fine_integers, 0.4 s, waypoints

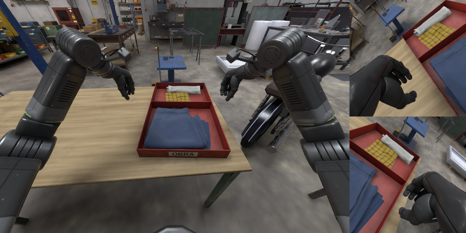R 587 -219 1012, 0 9 -100, 100 7 0, 25, tips 15 27 124, 21 67 125, 4 67 125, -13 67 121, -28 69 109. L 597 188 1012, -1 -9 -100, -99 11 0, 26, tips 15 -26 124, 21 -67 125, 4 -67 125, -12 -67 121, -28 -69 109. Base. Camera 166 -1 1271, 74 -1 -67, -1 -100 0
58689,-21877,101168,-21002,-22504,-982,2544,1492,2664,12411,2092,6698,12505,397,6718,12500,-1254,6711,12134,-2766,6937,10886,59749,18769,101162,20557,-22910,908,2596,1510,-2645,12392,2094,-6746,12494,362,-6737,12544,-1209,-6735,12150,-2772,-6910,10940,0,0,0

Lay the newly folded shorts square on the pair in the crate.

57445,-22807,101371,-20994,-22502,-974,3425,1493,2064,12411,2092,7298,12505,397,7318,12500,-1254,7361,12134,-2766,7537,10886,58520,19751,101370,20546,-22915,890,3477,1510,-2045,12492,2094,-7346,12594,362,-7337,12544,-1209,-7385,12150,-2772,-7609,10940,7,-11,-1
